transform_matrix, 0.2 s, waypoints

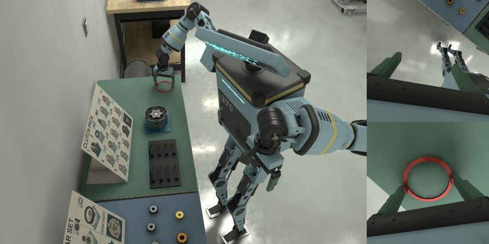R 180 -615 23, -1 0 -100, 77 -63 -1, 104. L 275 408 446, 0 0 -100, 0 -100 0, 110. Base. Camera 704 799 1217, -29 -64 -71, -90 43 -1
right matrix: 0.633 0.774 -0.007 0.180 0.774 -0.633 0.004 -0.615 -0.002 -0.008 -1.000 0.023; gripper: 0.104
left matrix: 1.000 0.001 0.000 0.275 0.001 -1.000 0.000 0.408 0.000 0.000 -1.000 0.446; gripper: 0.110
base: 0.000 0.000 0.000

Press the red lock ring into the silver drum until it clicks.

right matrix: 0.634 0.773 -0.006 0.181 0.773 -0.634 0.002 -0.614 -0.002 -0.006 -1.000 0.033; gripper: 0.093
